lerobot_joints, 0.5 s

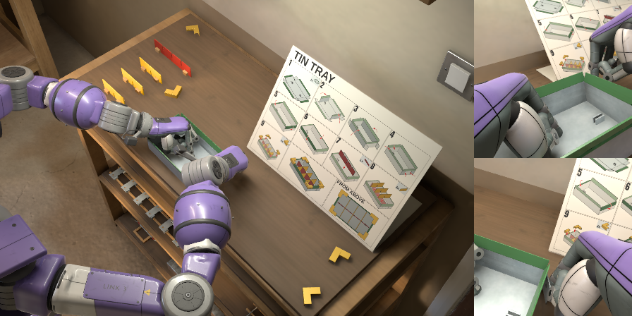R joints 109 54 -80 105 -125 53 -112, 610 -151 46, 8 34 -94, 100 -5 7, 0, tips 21 44 80, 16 54 126, 6 44 74, -10 40 66. L joints 99 32 -78 105 31 -48 78, 587 -49 27, 15 -47 -87, -95 19 -26, 0, tips 21 -43 81, 18 -44 123, 6 -44 74, -10 -40 66. Torso joints 329. Base. Camera 96 -784 1184, 39 45 -80, 74 -67 -1
{"right_j1.pos": 108.7, "right_j2.pos": 54.0, "right_j3.pos": -80.1, "right_j4.pos": 104.7, "right_j5.pos": -124.8, "right_j6.pos": 52.7, "right_j7.pos": -112.1, "right_grip.pos": 0, "right_thumb_x.pos": 21.1, "right_thumb_y.pos": 44.2, "right_thumb_z.pos": 80.2, "right_index_x.pos": 16.1, "right_index_y.pos": 54.2, "right_index_z.pos": 126.3, "right_middle_x.pos": 5.9, "right_middle_y.pos": 43.5, "right_middle_z.pos": 74.3, "right_ring_x.pos": -10.2, "right_ring_y.pos": 40.0, "right_ring_z.pos": 65.9, "left_j1.pos": 98.6, "left_j2.pos": 32.4, "left_j3.pos": -78.0, "left_j4.pos": 104.7, "left_j5.pos": 31.0, "left_j6.pos": -48.2, "left_j7.pos": 77.6, "left_grip.pos": 0, "left_thumb_x.pos": 20.9, "left_thumb_y.pos": -43.2, "left_thumb_z.pos": 80.5, "left_index_x.pos": 17.8, "left_index_y.pos": -44.3, "left_index_z.pos": 123.2, "left_middle_x.pos": 5.9, "left_middle_y.pos": -43.8, "left_middle_z.pos": 74.2, "left_ring_x.pos": -10.2, "left_ring_y.pos": -40.4, "left_ring_z.pos": 66.1, "t1.pos": 329.2, "forward.pos": 0.0, "left.pos": 0.0, "turn_left.pos": 0.0}

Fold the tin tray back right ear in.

{"right_j1.pos": 108.6, "right_j2.pos": 55.3, "right_j3.pos": -79.9, "right_j4.pos": 106.3, "right_j5.pos": -124.1, "right_j6.pos": 52.7, "right_j7.pos": -112.2, "right_grip.pos": 0, "right_thumb_x.pos": 21.9, "right_thumb_y.pos": 44.0, "right_thumb_z.pos": 80.7, "right_index_x.pos": 17.4, "right_index_y.pos": 46.0, "right_index_z.pos": 124.1, "right_middle_x.pos": 5.7, "right_middle_y.pos": 43.0, "right_middle_z.pos": 74.2, "right_ring_x.pos": -10.2, "right_ring_y.pos": 40.0, "right_ring_z.pos": 65.9, "left_j1.pos": 97.4, "left_j2.pos": 31.6, "left_j3.pos": -79.1, "left_j4.pos": 102.9, "left_j5.pos": 30.8, "left_j6.pos": -47.9, "left_j7.pos": 77.4, "left_grip.pos": 0, "left_thumb_x.pos": 20.9, "left_thumb_y.pos": -44.6, "left_thumb_z.pos": 79.9, "left_index_x.pos": 16.8, "left_index_y.pos": -48.7, "left_index_z.pos": 124.6, "left_middle_x.pos": 5.9, "left_middle_y.pos": -43.5, "left_middle_z.pos": 74.6, "left_ring_x.pos": -10.2, "left_ring_y.pos": -40.4, "left_ring_z.pos": 66.0, "t1.pos": 328.5, "forward.pos": -0.1, "left.pos": 0.1, "turn_left.pos": 0.0}
